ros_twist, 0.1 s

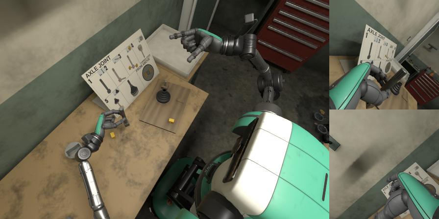R 450 -192 485, 39 90 -18, 92 -40 -3, 72, tips 15 -12 123, 15 106 124, 6 43 75, -10 40 66, -22 39 60. L 547 39 179, -39 -89 -24, -92 40 -1, 12, tips 15 -32 124, 23 -59 125, 6 -59 125, -10 -43 56, -22 -42 51. Base. Camera 250 206 867, 22 -41 -88, -78 -62 9

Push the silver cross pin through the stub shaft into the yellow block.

right_twist: {linear: {x: 0.000, y: 0.000, z: 0.000}, angular: {x: 0.00, y: 0.00, z: 0.00}}
right_gripper: {position: 0.071}
right_thumb: {thumb_x: 0.000, thumb_y: 0.000, thumb_z: 0.000}
right_index: {index_x: 0.000, index_y: 0.000, index_z: 0.000}
right_middle: {middle_x: 0.000, middle_y: 0.000, middle_z: 0.000}
right_ring: {ring_x: 0.000, ring_y: 0.000, ring_z: 0.000}
right_little: {little_x: 0.000, little_y: 0.000, little_z: 0.000}
left_twist: {linear: {x: 0.000, y: 0.000, z: 0.000}, angular: {x: 0.00, y: 0.00, z: 0.00}}
left_gripper: {position: 0.000}
left_thumb: {thumb_x: 0.000, thumb_y: 0.000, thumb_z: 0.000}
left_index: {index_x: 0.000, index_y: 0.000, index_z: 0.000}
left_middle: {middle_x: 0.000, middle_y: 0.000, middle_z: 0.000}
left_ring: {ring_x: 0.000, ring_y: 0.000, ring_z: 0.000}
left_little: {little_x: 0.000, little_y: 0.000, little_z: 0.000}
cmd_vel: {linear: {x: 0.068, y: 0.118}, angular: {z: -0.04}}
